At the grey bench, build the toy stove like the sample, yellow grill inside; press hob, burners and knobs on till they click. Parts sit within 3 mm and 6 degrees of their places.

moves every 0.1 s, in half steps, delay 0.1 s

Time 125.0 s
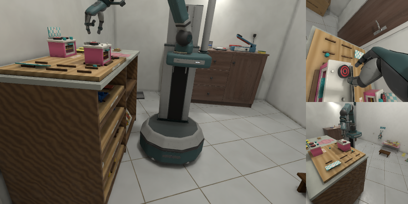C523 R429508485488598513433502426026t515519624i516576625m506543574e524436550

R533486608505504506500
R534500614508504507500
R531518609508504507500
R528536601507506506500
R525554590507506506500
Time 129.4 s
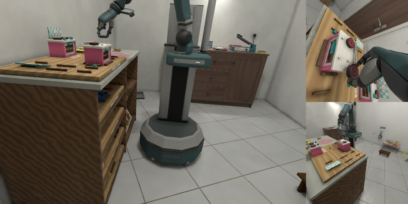C523 R432514509474594522439501421025t515519624i515574625m506543565e535430561

R489530461498494501500
R496520482
R499506494
hold
hold
R502504499497502499500t501518496i502482496m500501500
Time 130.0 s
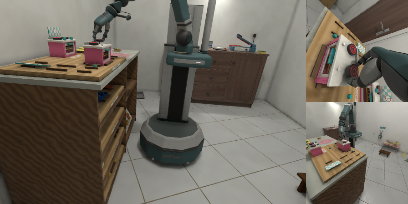C523 R430518501472594521442501419025t515519624i515574625m506544563e529433556

R502510499t502520495i503480495
R502514499497502499500t502521495i503479495
R500514500
R500514500
R500514500
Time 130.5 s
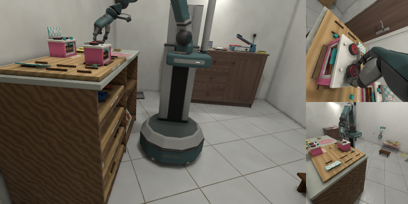C523 R430521501473594520440500420025t515520624i515574625m506545563e528433556

R500510500
hold
hold
R500504500t501510498i501489498
R500500500t501500500i500499500
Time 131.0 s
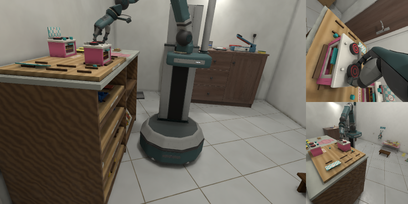C523 R430522501473594520440499420025t514520624i515574625m506545563e528433555

Rt500498500i500502500
R500498500t500497500i500504500
R500484500t500495500i500506500m500499503
R500470500m500499507
R500476500t501497500i500502500m500498507
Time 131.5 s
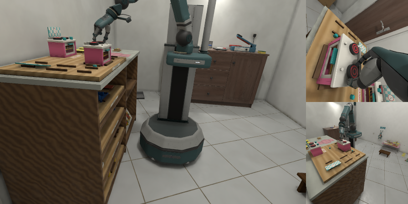C523 R430520501473594520440500420031t514516624i515578625m506545564e528433556

R500492500500500500500t501499500m500500506
Rm500500504
Rm500500503
R500498500499502498500t500506500i500494500m500500502
R498494501494512492500t500512500i500488500
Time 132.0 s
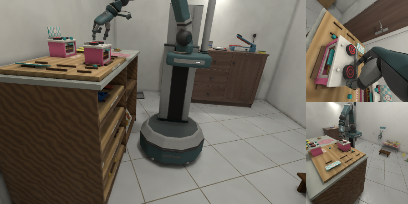C523 R430517501473594520440500420034t515513624i515580625m506543573e529433556

R496492502487522486500t500512500i500488500
R496490502485526485500t500510500i500487500
R496490502487524486500t500510500i500494500
R498494501491514491500t500508500i501494500
R500498500497506497500t500503500i501496500
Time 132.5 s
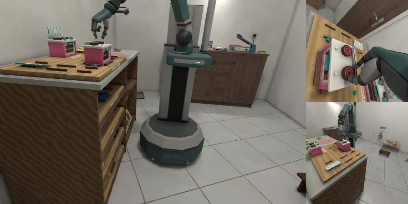C523 R430515501487598514427500432011t515528624i515564626m506543574e528433556

R500500500i500497500
Rt501505498i501493498m500500499
Rt500500499i500499500m500500501
Rt500501500m500500501
hold
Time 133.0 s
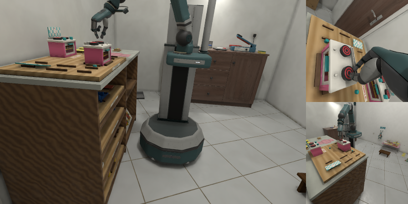C523 R430515501488598513425500434003t516533623i516558625m506544574e528433556

R500510500
R500520500
R500522500
R500518500
R500516500
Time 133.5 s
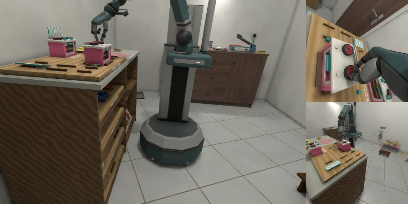C523 R430518501488598513425499434003t515533624i516559626m506544575e527434556

R500520500i500501500
R501526502t500500501
R501530502i500502500
hold
Ri500501500
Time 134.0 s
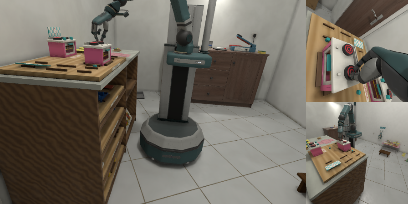C523 R430519501487598512425499434002t515535624i516561625m506544575e527434556

Rt500498501
hold
R499528498t500497501
R499510498
R500488500
R500470500t501496501
R500458500t500499500i500499500
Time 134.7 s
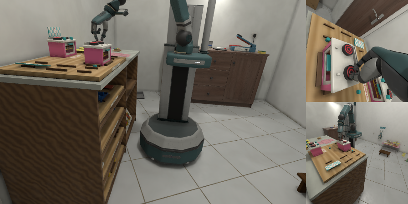C523 R430517501489598513425500434005t515533625i516561625m506544575e527434556

R500472500
Rt500501499
R500498500
Rt500501500
R501500497500498500500t500494500i500507500
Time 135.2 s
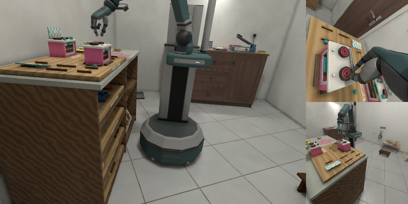C523 R430512501488598513425500434004t515533624i516560625m506544575e529433557

R500498485504490505500t500482500i500519500
R499494470509478511500t500479500i499521500
R498496452513466518500t500485500
R499502439515458524500
R501508434519454527500
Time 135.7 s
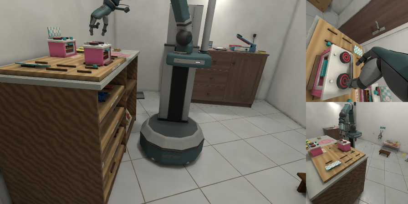C523 R429511494476596517439498421035t515513625i515581625m506544575e528433555

R502512436519456527500
R502520451512468521500
R502524471507482515500
R502516486503490507500
hold
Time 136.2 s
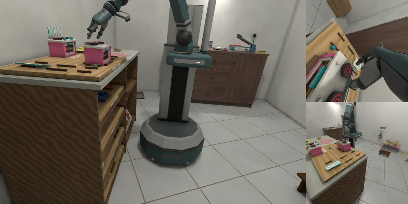C523 R428516482453587517465500406037t515511625i515582625m506544575e526436550

R501500497
hold
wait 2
R501512502
R500522500
R500526500
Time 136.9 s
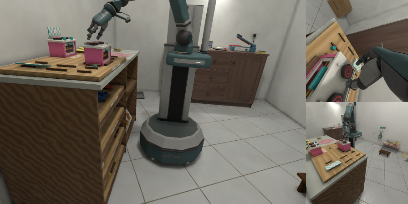C523 R429517481453586517466500406037t515511625i515582625m506544575e526436549

R500524500
R500514500
hold
hold
Rt500507500i500495500
hold
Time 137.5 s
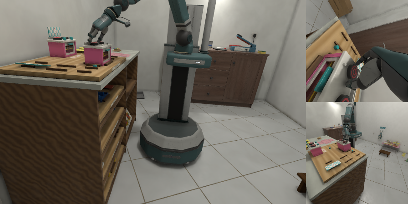C523 R428521481453586517466500406037t515511625i515582625m506544575e524437548

Rt500506500i500495500
Rt500504500i500495500
Rt500499500i500495500
Rt500499500i501500500
Rt500505499i501496499m500500499
Rt500510499i501491499m500500497
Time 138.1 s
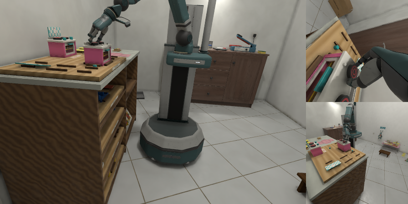C523 R428521481453586517466500406028t515516625i515576625m506544575e524437548

Rt501512498i501488498
R500492500m500500497
R500484500t500512498i501488498m500500497
R500474500m500500497
R500470500m500500497
R500478500
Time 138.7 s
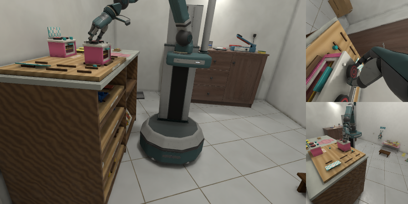C523 R428518481453586517466500406026t516518624i515574625m506544569e525436549

Rt501511498i501490498m500500497
R500500500t501507499i501494499m500500497
Rt500498502i499503502m500500507
Rt499497502i498503502
Rt499499502i499502502
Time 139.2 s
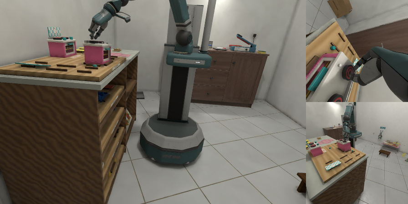C523 R428516481453586517466500406005t516532623i517561624m507543567e526436549

Rt500504501i500497501
Rt500505500i501496500
Rt500506500i501494500
Rt499506500i500494500
Rt500505500i500495500
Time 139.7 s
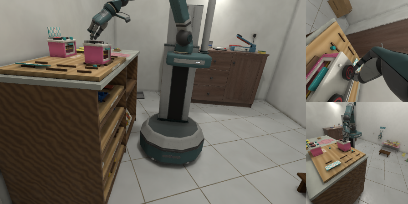C523 R428516481453586517466500406003t515535625i516560626m506544574e526436549

Rt500505500i500494500
Rt500495500i500504500
hold
R498504501
R499508503
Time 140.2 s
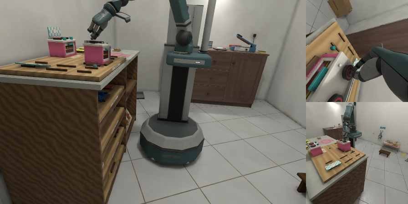C523 R428516481453586517466500406000t515535625i516558626m506544574e526436549

R500508504
R501506506
R499506507500502500500
R500504509i500499499
R500504509
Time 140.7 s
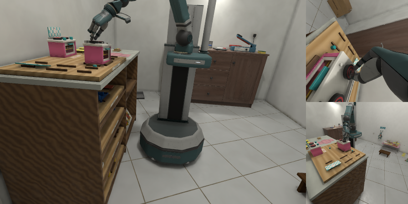C523 R428516482452586517466499406005t515533625i516561626m506544574e526436549

hold
hold
hold
R499500498495512489500
R497500497488524477500
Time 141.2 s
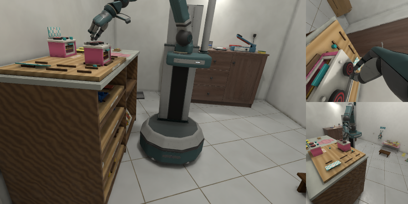C523 R428517483454587517464500407004t515533625i516560625m506544574e526436550

R493498494482536471500
R493498494479540468500
R496500495483536472500
R497502497488528479500
R497506499492518488500
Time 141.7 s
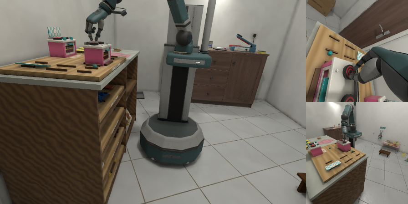C523 R428517482483598513437499422004t515533625i516560625m506544574e522438548

R497510499
R500514500
R502514499500500500500
R503520501
R503526501t501500500
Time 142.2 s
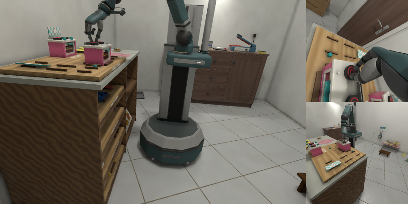C523 R428518481487598511432499426003t514534624i516560625m506544574e521439547

R502530499
R502534499t502499500
R502536499i500500501
Rt502502500i500499500
Rt502506499i501495499m500500498
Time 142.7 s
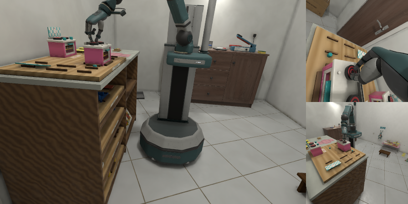C523 R428519481486598510432498426003t513534624i516560625m506544574e521439547

Rt503511497i502491497m500500497
Rt503510497m500500497
R502538499t502508498i501492498m500500497
R506540504t501502500m500500497
R505538506t501502500i501494499m500500497
R503540507t499491503i499503502m500499504
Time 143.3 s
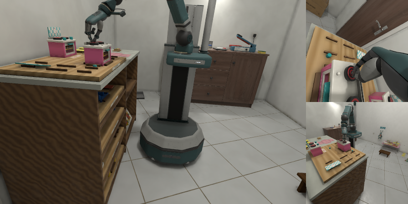C523 R428519481485598509432496426000t516543622i516557624m507544570e521439547

Rt499489503i499504502m500498504
Rt499487503i499505502m500499504
Rt499487503i499505502m500501502
R497504497500500500500t500486503i499506502
Rt500485503
